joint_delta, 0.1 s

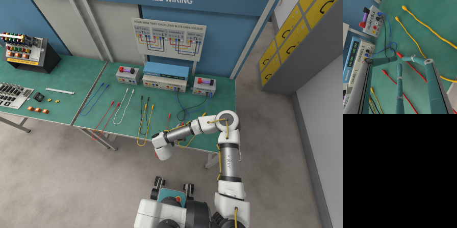R joints 104 1 -116 114 -134 98 132, 540 34 35, 79 -19 -59, -57 13 -81, 17, tips 0 -15 199, 13 7 199, -13 7 200. Torso joints 278. Base. Camera 127 10 985, 47 10 -88, 20 -98 0

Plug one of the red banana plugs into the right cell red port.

R499508493498491487494500t500500500i501501500m500500500 B500500500
